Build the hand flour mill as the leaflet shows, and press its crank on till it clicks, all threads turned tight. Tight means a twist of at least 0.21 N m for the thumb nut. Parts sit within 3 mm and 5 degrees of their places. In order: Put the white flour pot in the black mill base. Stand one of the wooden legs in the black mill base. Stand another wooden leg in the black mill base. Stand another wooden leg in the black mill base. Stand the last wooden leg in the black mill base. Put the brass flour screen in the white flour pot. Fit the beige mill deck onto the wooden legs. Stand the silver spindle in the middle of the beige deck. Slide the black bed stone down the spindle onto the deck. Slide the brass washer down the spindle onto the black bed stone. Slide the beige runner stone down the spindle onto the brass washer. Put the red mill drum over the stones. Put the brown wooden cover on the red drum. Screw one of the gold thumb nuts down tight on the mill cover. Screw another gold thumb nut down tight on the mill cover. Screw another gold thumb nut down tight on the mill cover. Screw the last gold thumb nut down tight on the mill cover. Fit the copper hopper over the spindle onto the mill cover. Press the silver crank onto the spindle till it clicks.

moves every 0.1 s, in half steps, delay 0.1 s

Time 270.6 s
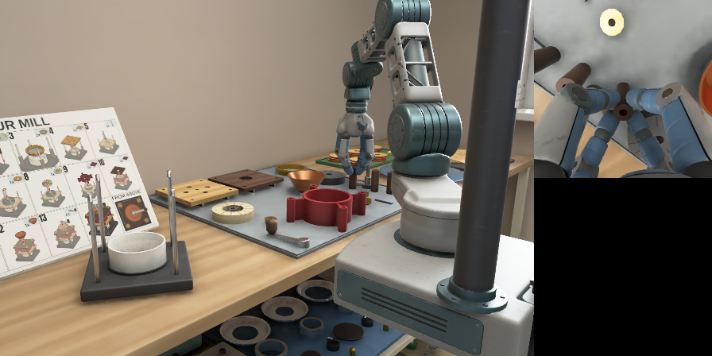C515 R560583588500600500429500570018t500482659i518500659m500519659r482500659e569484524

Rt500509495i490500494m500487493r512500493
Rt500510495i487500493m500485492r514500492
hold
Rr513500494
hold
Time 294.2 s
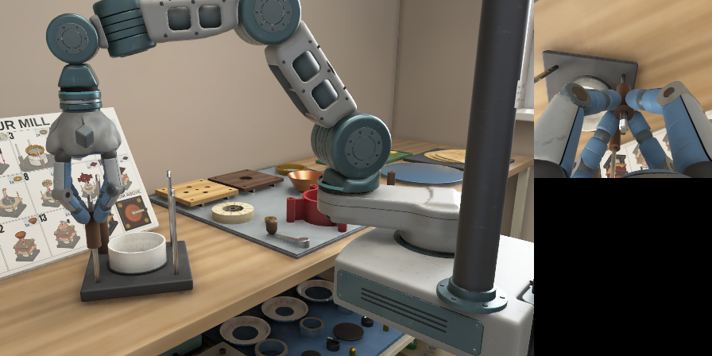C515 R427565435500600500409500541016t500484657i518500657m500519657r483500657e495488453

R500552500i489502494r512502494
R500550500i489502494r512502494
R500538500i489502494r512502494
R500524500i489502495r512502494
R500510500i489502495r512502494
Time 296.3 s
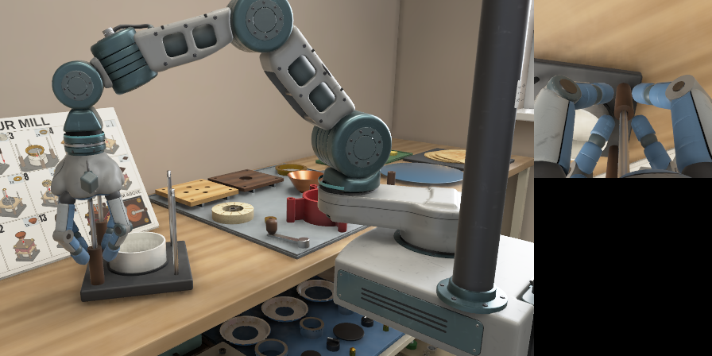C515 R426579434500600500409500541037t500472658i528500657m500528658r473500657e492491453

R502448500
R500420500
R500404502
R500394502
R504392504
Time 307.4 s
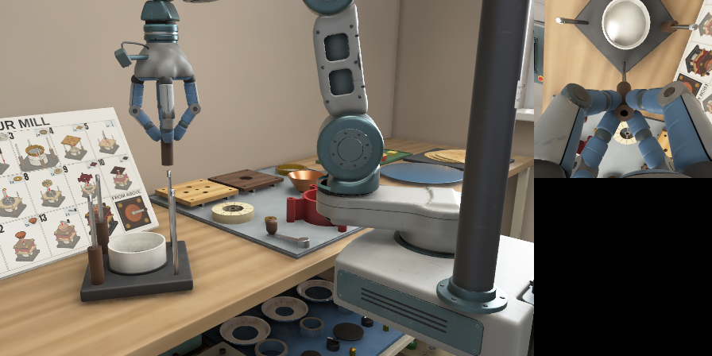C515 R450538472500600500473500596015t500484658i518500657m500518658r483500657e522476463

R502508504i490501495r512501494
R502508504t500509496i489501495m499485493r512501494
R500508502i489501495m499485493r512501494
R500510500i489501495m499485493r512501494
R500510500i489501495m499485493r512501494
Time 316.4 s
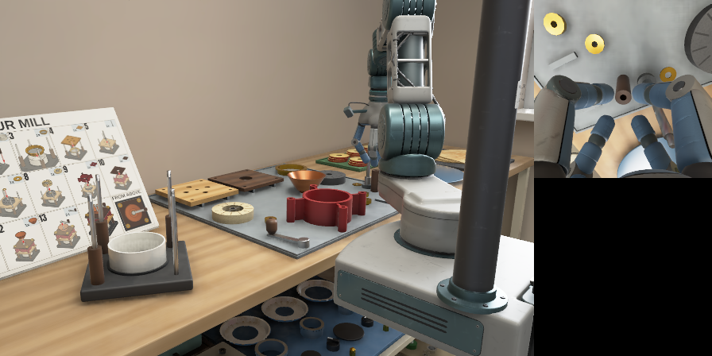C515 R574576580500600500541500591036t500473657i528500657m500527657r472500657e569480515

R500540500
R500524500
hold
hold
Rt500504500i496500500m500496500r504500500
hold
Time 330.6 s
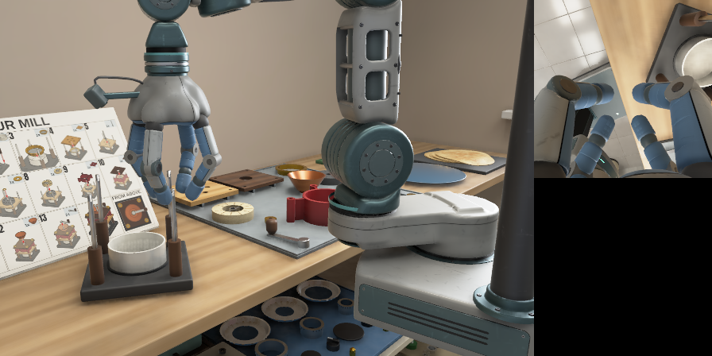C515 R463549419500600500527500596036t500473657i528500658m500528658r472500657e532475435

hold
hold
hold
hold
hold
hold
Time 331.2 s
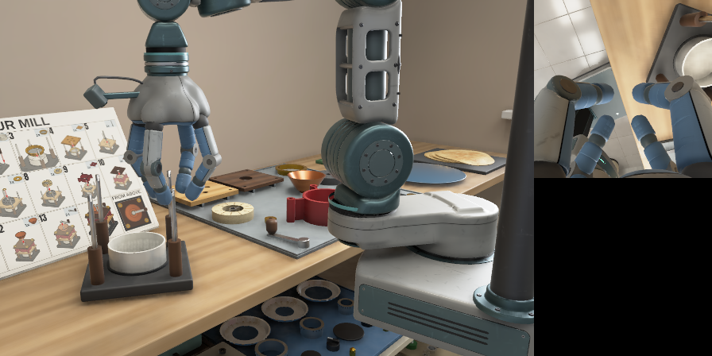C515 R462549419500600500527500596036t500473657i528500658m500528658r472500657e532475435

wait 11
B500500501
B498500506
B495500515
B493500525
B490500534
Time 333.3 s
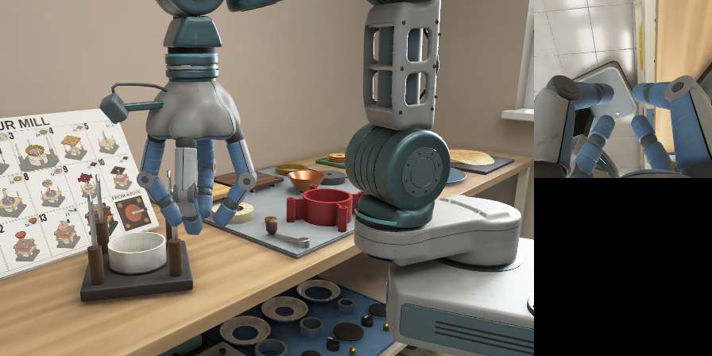C515 R477549388500600500506500600036t500473657i528500658m500528658r472500657e540475420

R502500498 B478498572
B477498576
B477498577
B476498578
B476498578
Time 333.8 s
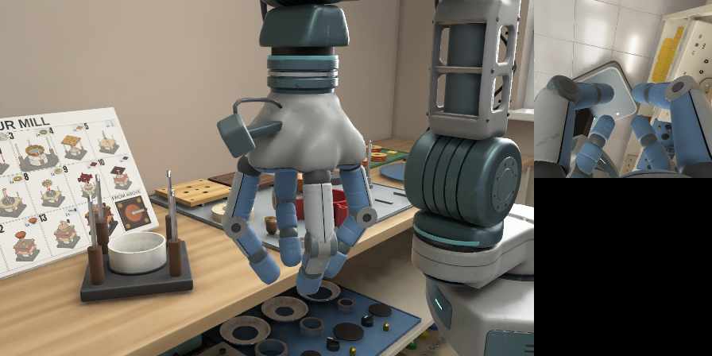C515 R506550352500600500477500597036t500473657i528500658m500528658r472500657e557475402

R502498500 B476498578
B477498576
B478498573
B479498568
B480498563
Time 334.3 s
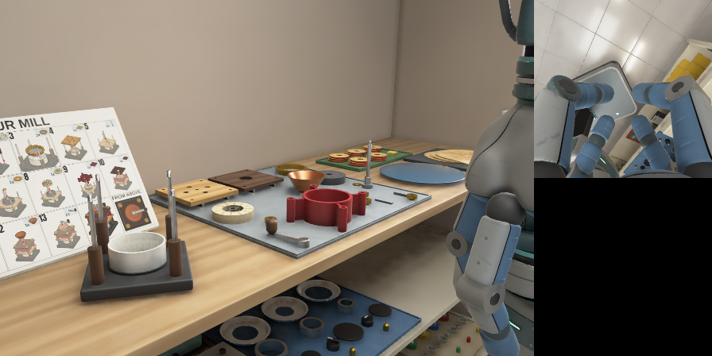C515 R546549326500600500449500586036t500473657i528500658m500528658r472500657e580475388

B482499557
R498500502 B484499551
B487499544
B489499537
B492499528
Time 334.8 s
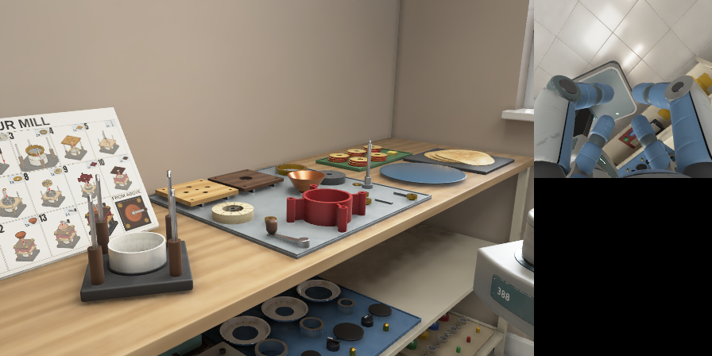C515 R579549315500600500432500574036t500473657i528500658m500528658r472500657e601475383

R498500502 B494499519
B497499510
B496499503
B487499501
B474499500
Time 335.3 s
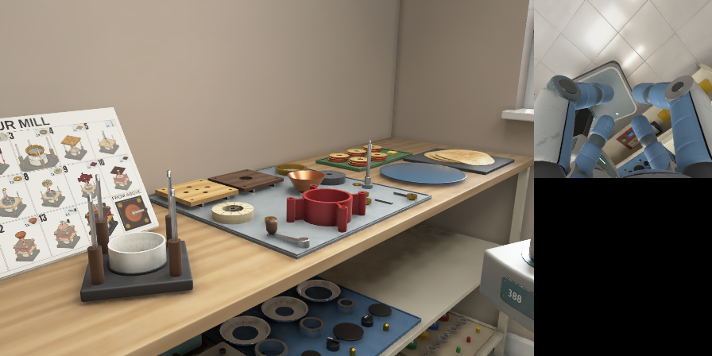C515 R585550315500600500429500571036t500473657i528500658m500528658r472500657e605475383

R506496502 B461500497
B450500494
B444500495
B441500497
B442500497
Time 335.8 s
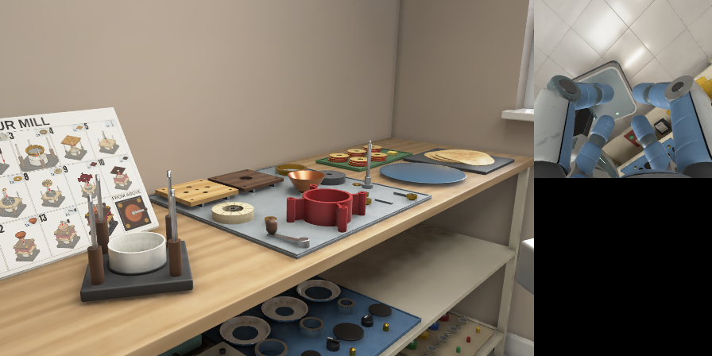C515 R609549325500600500429500571036t500473657i528500658m500528658r472500657e626475392

B446500497
B454501496
B464501496
B477501498
hold
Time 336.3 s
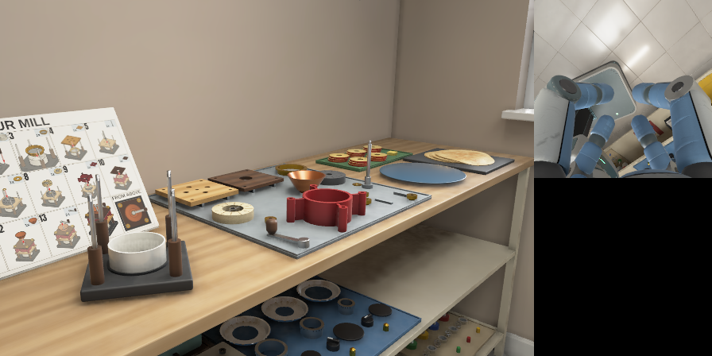C515 R632549337500600500430500571036t500473657i528500658m500528658r472500657e650475404

B501501496
B506501490
B509500482
B512500474
R496502500 B515500465
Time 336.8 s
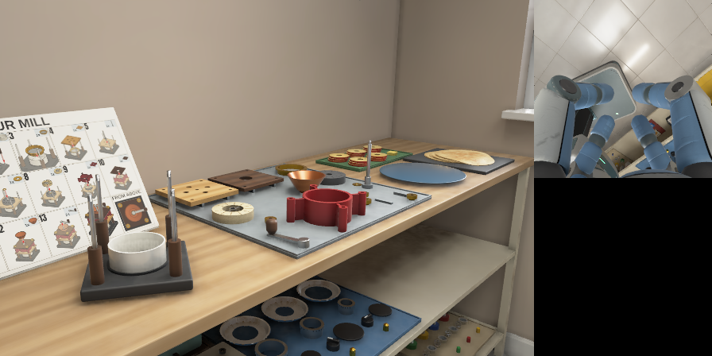C515 R624549338500600500433500574036t500473657i528500658m500528658r472500657e649475405

B519500457
R498500502 B522500450
B525499444
B527499437
R498500502 B529499433
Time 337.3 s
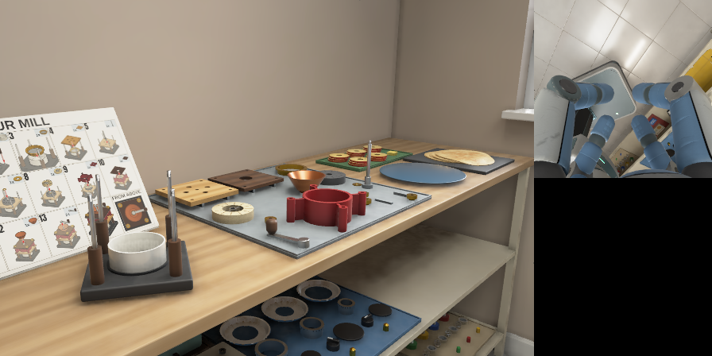C515 R592549346500600500448500585036t500473657i528500658m500528658r472500657e631475408

R498500502 B531498429
B532498424
B533498422
B535498420
B535497418
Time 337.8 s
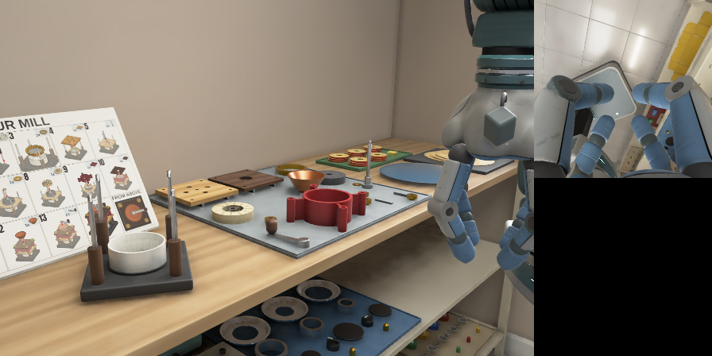C515 R549549370500600500474500597036t500473657i528500658m500528658r472500657e603475418

B535497418
B535497420
B534497423
B533497425
B532498429
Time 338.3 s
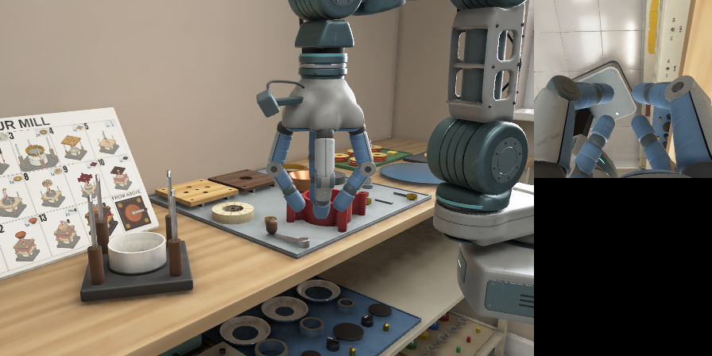C515 R510550409500600500505500600036t500473657i528500658m500528658r472500657e577475438

B530498433
B527498437
B525498442
B523498449
B520499456
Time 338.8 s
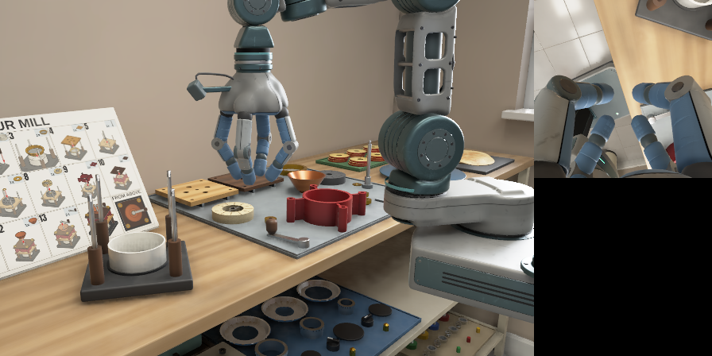C515 R490549448500600500530500595036t500473657i528500658m500528658r472500657e561475460

B516499464
R502498496 B513499470
B510499476
B507499485
B503499493
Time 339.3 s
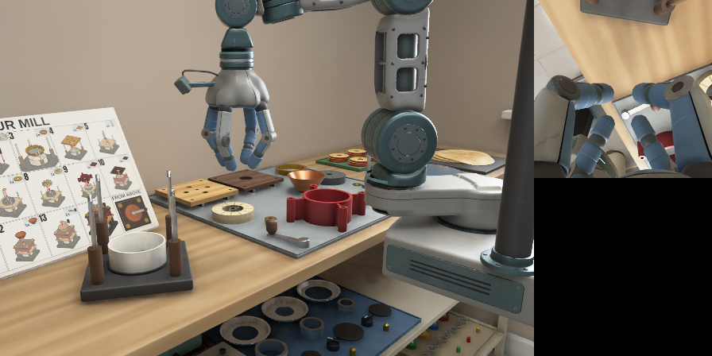C515 R483549468500600500541500591036t500473657i528500658m500528658r472500657e555475473

hold
hold
R500500500
hold
hold
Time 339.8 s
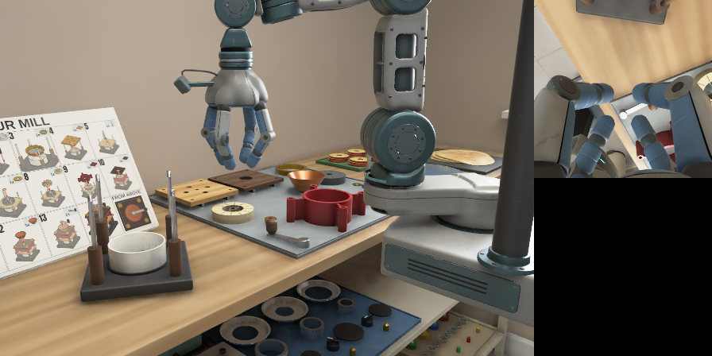C515 R483549469500600500542500591036t500473657i528500658m500528658r472500657e554475474

R503484512t500497500i503500500m500503500r497500500 B500500500
R506472530500498500500t500485500i515500500m500515500r485500500
R514486563500496500500t500473500i527500500m500527500r473500500
R518510587500492500500t500465500i535500500m500535500r465500500
R521524602500492500500t500473499i529500499m500529499r471500499
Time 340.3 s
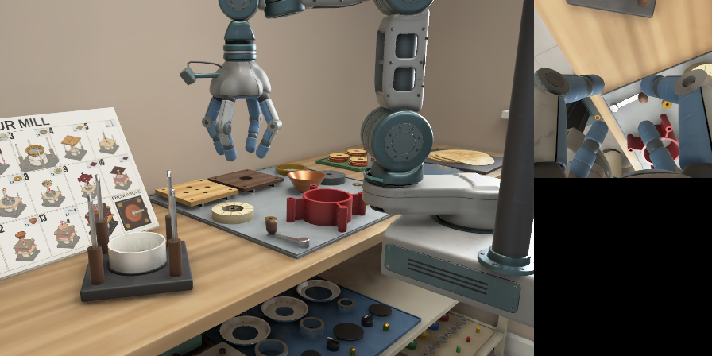C515 R485547478500600500540500592073t500453658i545500658m500545658r455500658e556475476

R523526606500492500500t500484499m500518499r482500499
R523524606500492500500
R523524606500492500500r497500500
R523524606500492500500
R523526604502492500500
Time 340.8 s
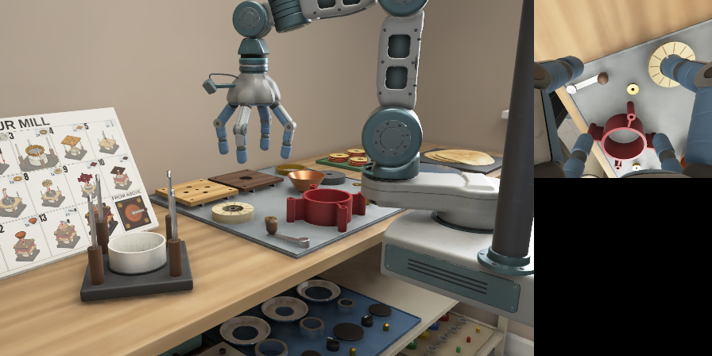C515 R491554509500600499531501595118t500431657i568500657m500568657r432500657e559475488

R523524604502492500500
R523524604500492500500
R523524606500494500500
R521526606502494500500
R521524604502492500500
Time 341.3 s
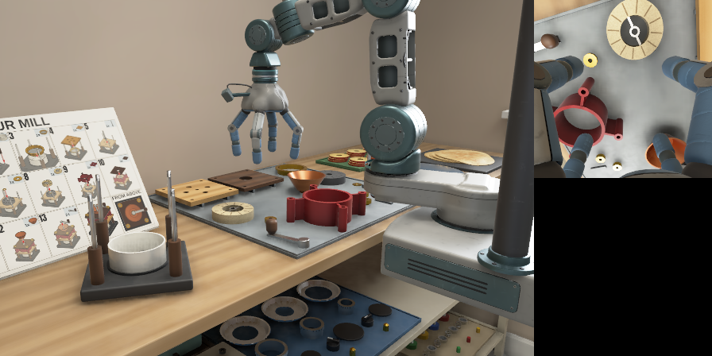C515 R497560535500600499525501597118t500431657i568500657m500568657r431500657e556475498

R521524606502492500500
R523524606500492500500
R523526604500492500500
R523526604502492500500
R523524606502494502500
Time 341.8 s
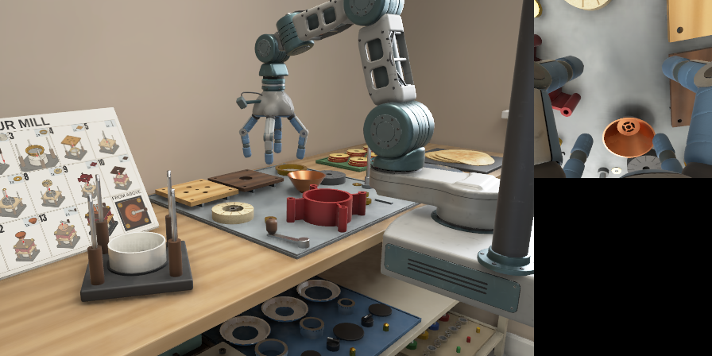C515 R502567563501600499517501598118t500431657i568500657m500568657r431500657e552478515

R523524606502494502500
R523524606502492500500
R521524604502492500500
R521526604502492500500
R521526604502492500500
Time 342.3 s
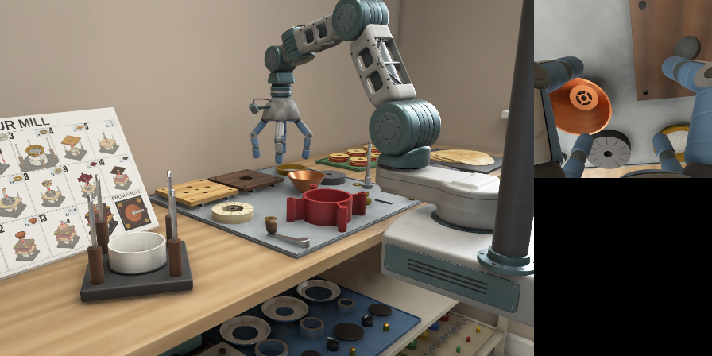C515 R508574591500600499510501599118t500431657i568500657m500568657r431500657e549485534

R521524604502492500500
R521524604502492502500
R521524604502492502500
R521524600500494500500
R518522589500494500500
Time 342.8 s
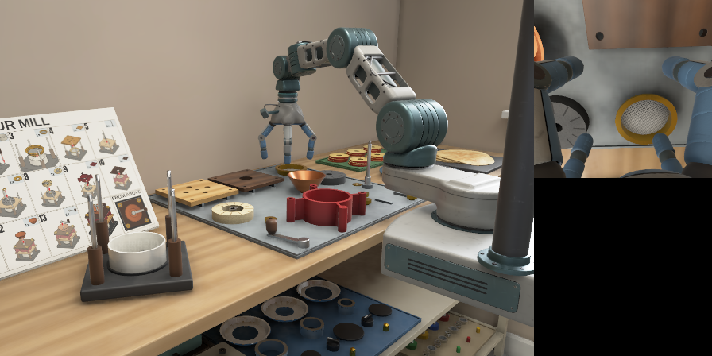C515 R514580619500600499503501600118t500431657i568500657m500568657r431500657e549501556

R513518571502494500500
R508510551
R502504526
hold
hold
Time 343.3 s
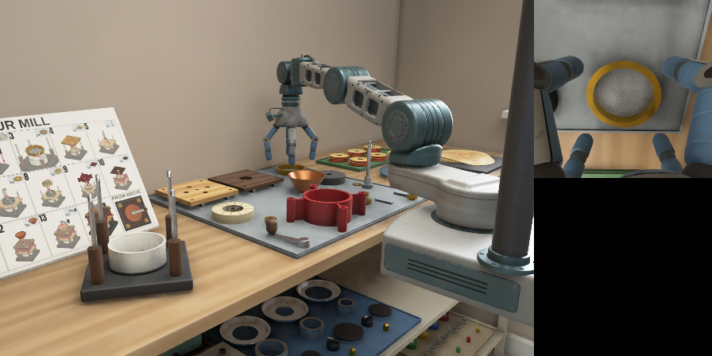C515 R517584633500600499500501600118t500431657i568500657m500568657r431500657e549524569

hold
hold
hold
R502520502
R506540506
R506548504
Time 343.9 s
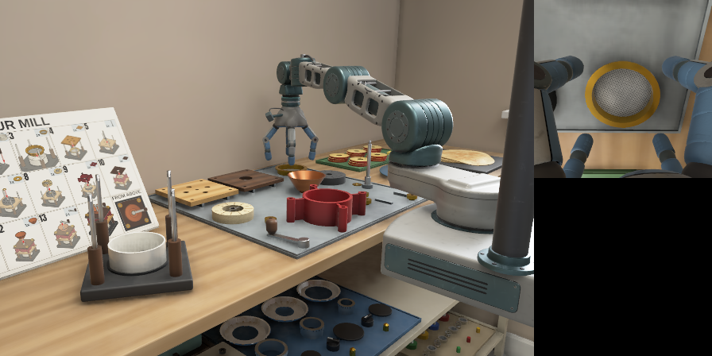C515 R517585633500600500500500600118t500431657i568500657m500568657r431500657e549524569

R502542502
R500524500
hold
hold
Rt500506500i495500500m500495500r506500500
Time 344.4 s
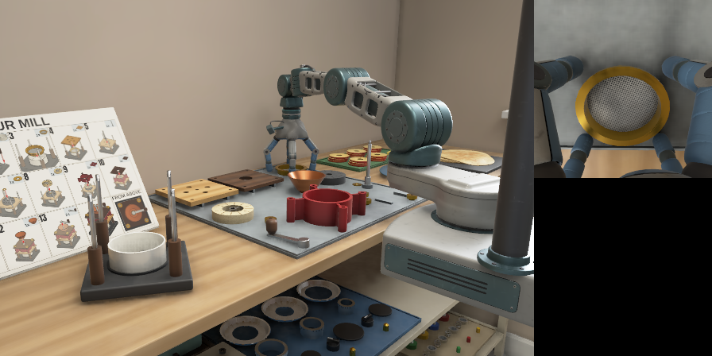C515 R518594634500600500500500600118t500431657i568500657m500568657r431500657e549525570

hold
Rt500506500i495500500m500495500
Rt500506500i495500500m500495500r506500500
Rt500506500i495500500m500495500r505500500
Rt500505500i495500500m500495500r505500500
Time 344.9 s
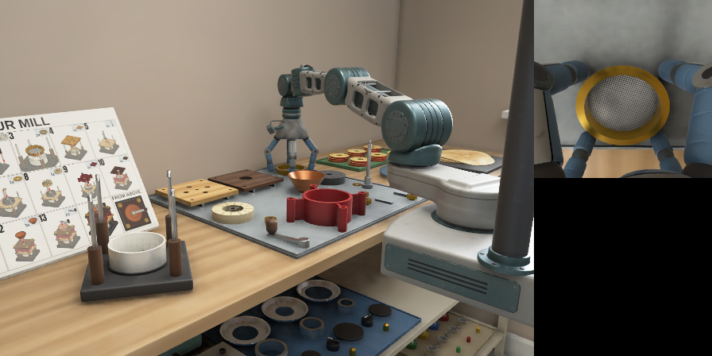C515 R518594634500600500500500600106t500438657i563500657m500563657r437500657e549525570

Rt500500501i495500500m500495500r505500500
Ri495500500m500499500r501500500
Rt500504500m500496500r505500500
Rt500508499i490500499m500490499r510500499
Rt500510499i486500499m500486499r515500499
Rm500486499
Rm500486499
hold
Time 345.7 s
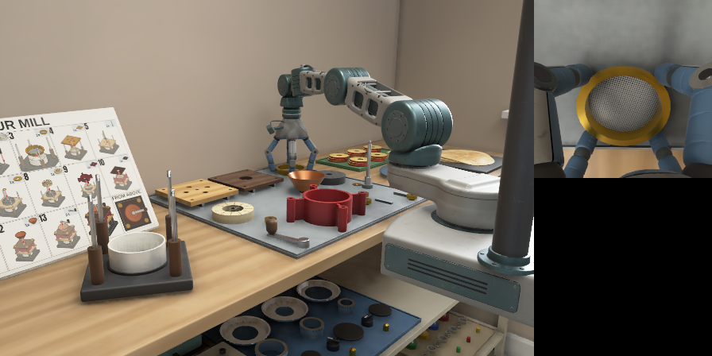C515 R518594634500600500500500600098t500442657i558500657m500559657r441500657e549525570

hold
R498476498
R495454490
R483448461
R471454430e482400439
R460462407
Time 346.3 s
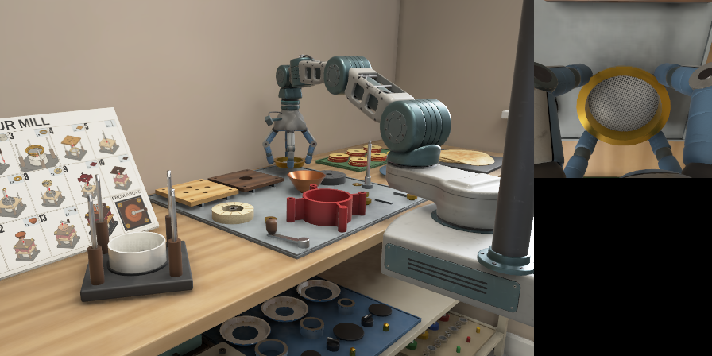C515 R515585629500600500500500600098t500442657i558500657m500559657r441500657e549517567

R457470401
R459474401
R461474401
R457474401
R457476401
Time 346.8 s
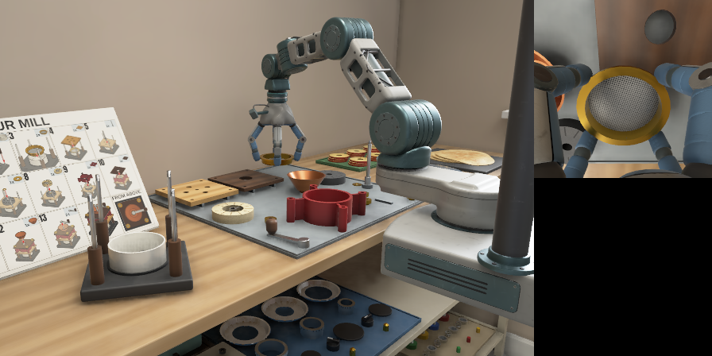C515 R504577603500600501500499600098t500442657i558500657m500559657r441500657e544495546

R457476401498498500500
R457474403
R459474403
R459474403
R459474401
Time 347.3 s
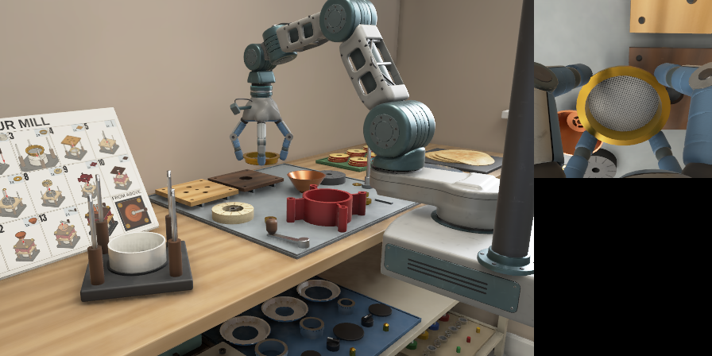C515 R493571576500600500499500600098t500442657i558500657m500559657r441500657e541486528

R457474401
R457476403
R457476403i487501499r514501499
R459474403i487501499r514501499
R459474401i487501499r514501499
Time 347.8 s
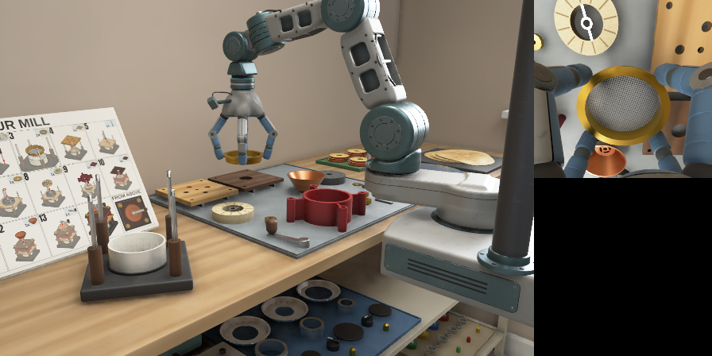C515 R481564550500600500499500600098t500442657i558500657m500559657r442500657e539481512

R457474403i487501499r514501499
R457474403i487502499r514501499
R457474403i487502499r514502499
R457474403i487502499r514502499
R459476403i487502499r514502499
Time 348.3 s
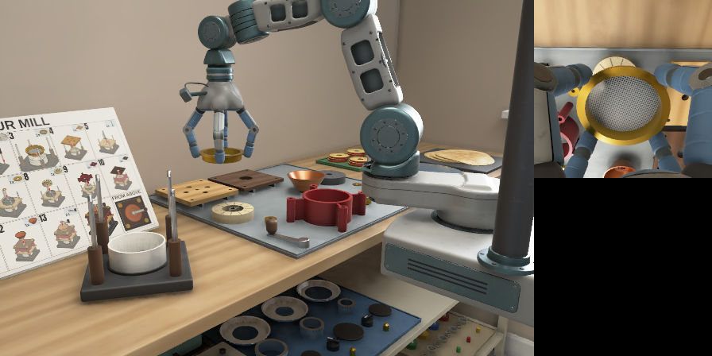C515 R470557523500600500499500600098t500442657i558500657m500559657r442500657e537480499

R459476403i487502499r514502499
R457474403i487502499r514502499
R457474403i487502499r514502499
R459476403i487502499r514502499
R459476403i487502499r514502499
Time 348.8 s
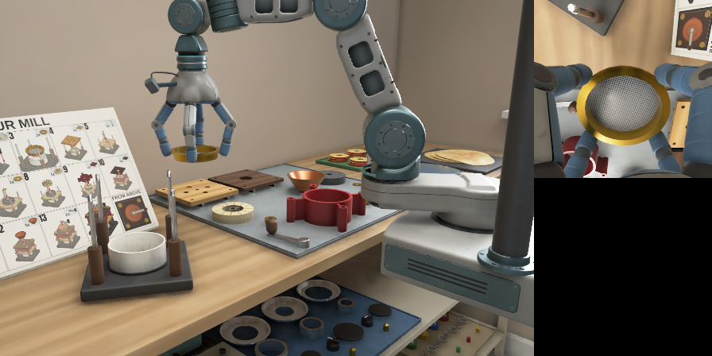C515 R458551497500600500499500600098t500442657i558500657m500559657r442500658e530481488

R457476403i487502499m501486499r514502499
R457476403i487502499m501486499r514502498
R457478401i487502499m501486499r514502498
R459486401i487502499m501486499r514502499
R461510405i486502499m501486499r513502499
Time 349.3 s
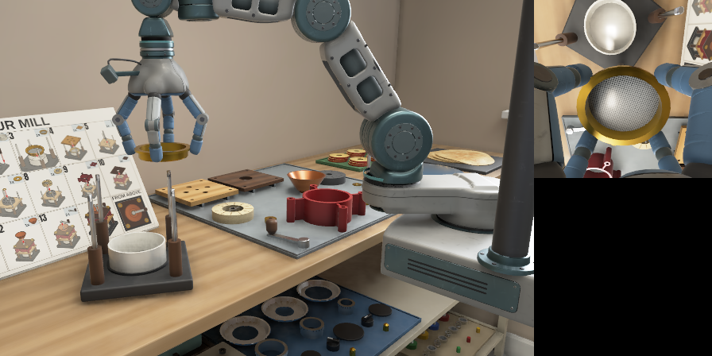C515 R447544470500600500499500600098t500442657i558500657m500559657r442500657e520487475

R462536415i486502499m501486499r513502499
R472568438i487502499m501486499r514502499
R483590461i487502499m501486499r514502499
R493596483i487502499m501486499r514502499
R496592496i487502499m501486499r514502499
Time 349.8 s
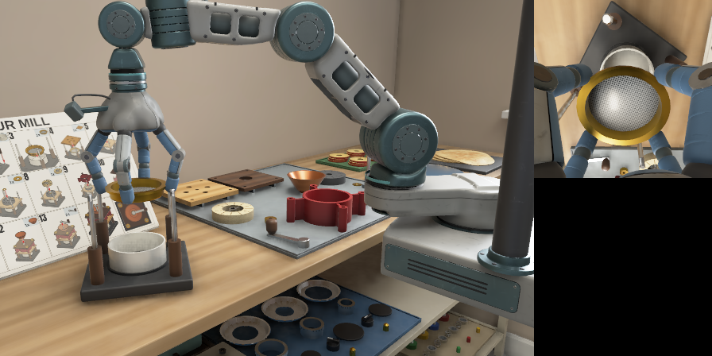C515 R440560453501600500499500600098t500442657i558500657m500559657r441500658e511495465

R500572502i487502499m501486499r514502499
R502550502i487502499m501486499r514502499
R502524502i487502499m501486499r514502499
Ri487502499m501486499r514502499
Ri487502498r514502498
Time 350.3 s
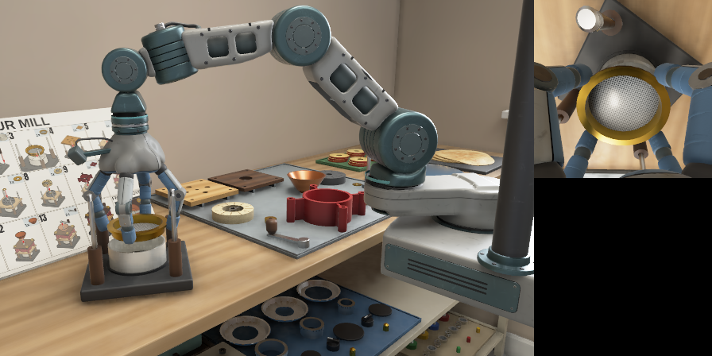C515 R439575452500600500499500600098t500442657i558500657m500559657r441500658e509496465

Ri487502498r514502498
R500500500i486502499m501486499r514502499
R500504500i486502499m501486499r513502499
R500508500i487502499m501486499r513502499
R502510500i487503499m501486499r514503499
R502512500i487503499m501486499r514503499
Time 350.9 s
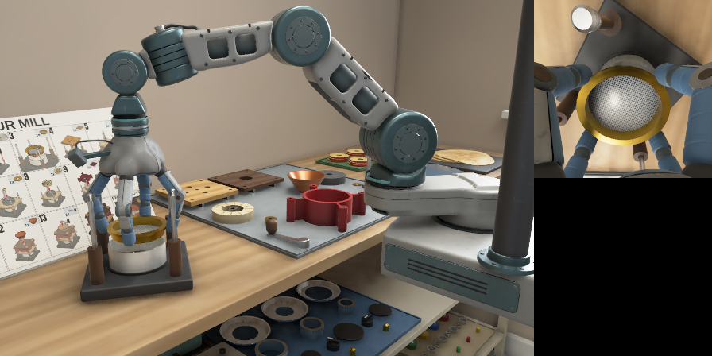C515 R439576452500600500499500600098t500442657i558500657m500559657r441500658e509496465

R500510500i487503499m501486499r514503499
R500510500i486503499m501486499r514503499
R500510500i486503499m501486499r513503499
R500510500i486503499m501486499r513503499
R500510500i487503498m501486498r514503498
